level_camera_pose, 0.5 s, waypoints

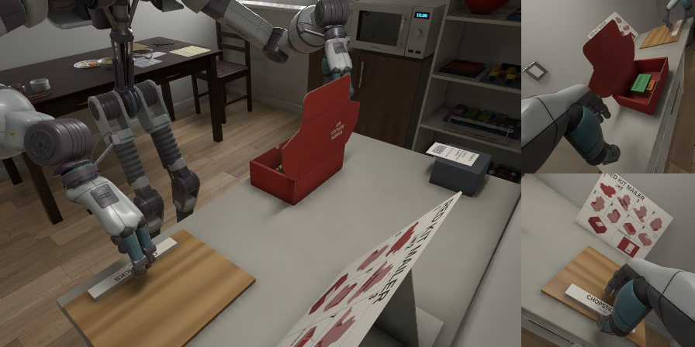R -265 514 504, 0 100 1, 75 1 -67, 50, tips 21 23 153, 29 93 154, 6 93 155. L 218 409 1059, 1 100 1, -23 -1 97, 61, tips 21 -18 153, 30 -99 154, 6 -99 154. Base. Camera 565, -1 54 84, 100 2 0
R434628376500600501575501433050t500500500i500500500m500500500 L554602515501600501477499597061t500500500i500500500m500500500 B500500500

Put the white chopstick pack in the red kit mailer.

R434635377500600501575501434049t500499500
